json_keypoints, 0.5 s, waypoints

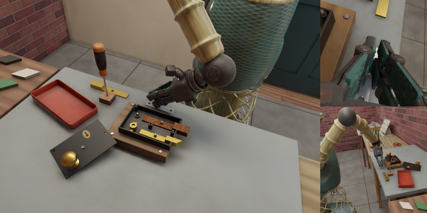R 618 -104 36, 11 -70 -71, -99 -14 -1, 7. Camera 1107 143 540, -65 -30 -70, -49 87 8
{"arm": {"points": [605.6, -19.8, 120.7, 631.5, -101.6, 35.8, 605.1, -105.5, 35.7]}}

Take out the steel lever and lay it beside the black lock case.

{"arm": {"points": [605.6, -20.5, 120.3, 639.2, -100.4, 34.8, 597.6, -106.5, 34.4]}}
